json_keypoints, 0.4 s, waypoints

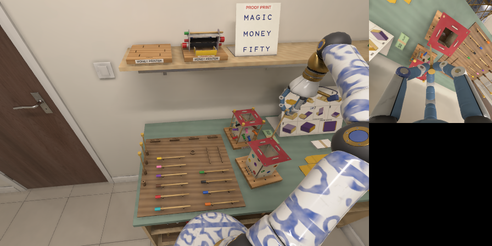R 519 -289 1159, 6 5 -100, -19 98 4, 9, tips 0 -10 146, 12 7 147, -12 7 146. Base. Head -2 43. Camera 23 148 1562, 73 -2 -68, -3 -100 0
{"arm": {"points": [511.2, -295.2, 1278.3, 521.6, -303.5, 1158.1, 516.2, -274.9, 1159.2], "thumb": [0.0, -10.2, 146.2], "index": [12.2, 7.1, 146.5], "middle": [-11.6, 6.5, 146.3]}, "base": [0.0, 0.0, 0.000], "head": [-0.029, 0.753]}

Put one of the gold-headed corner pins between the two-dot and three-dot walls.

{"arm": {"points": [517.8, -300.1, 1176.6, 526.4, -304.0, 1056.5, 522.7, -284.3, 1057.3], "thumb": [0.0, 0.3, 140.6], "index": [-2.6, -0.2, 138.5], "middle": [2.2, -1.1, 138.1]}, "base": [0.0, 0.1, 0.000], "head": [-0.030, 0.753]}
